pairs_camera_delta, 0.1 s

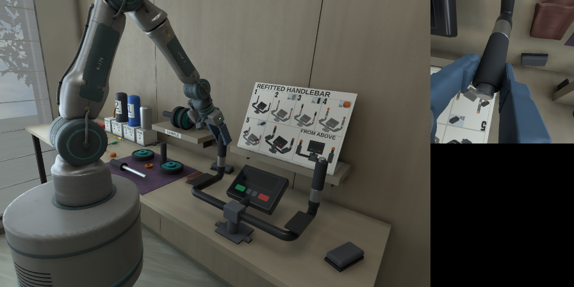R 21 -18 1081, 35 72 59, -65 -27 71, 35. Base. Camera 579, 4 -95 -32

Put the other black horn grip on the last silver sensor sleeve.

position x=+0 y=+0 z=+0 rotation rx=+0.0 ry=+0.0 rz=+0.0 grip=+10 | base forward=+0 left=+0 turn_left=+0.0
